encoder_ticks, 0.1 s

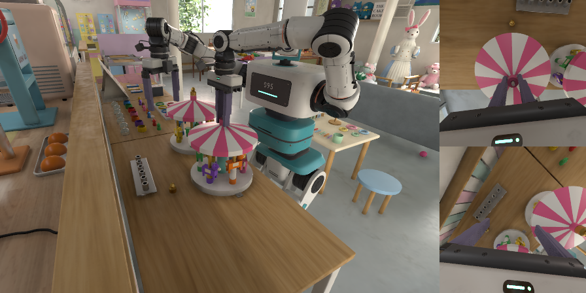R joints 123 37 -103 82 -65 101 -67, 490 -218 270, 0 0 -100, -93 -38 0, 128. L joints 134 12 -107 97 -48 81 75, 369 4 241, 0 0 -100, 1 -100 0, 28. Torso joints 298. Base. Camera 826 596 549, -53 -70 -48, -81 59 2
3449,2466,881,2981,1310,3202,1282,128,3571,2187,830,3148,1505,2973,2899,28,298,0,0,2048

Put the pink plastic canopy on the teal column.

3448,2465,881,2980,1310,3202,1282,128,3571,2189,830,3149,1504,2973,2898,42,298,0,0,2048
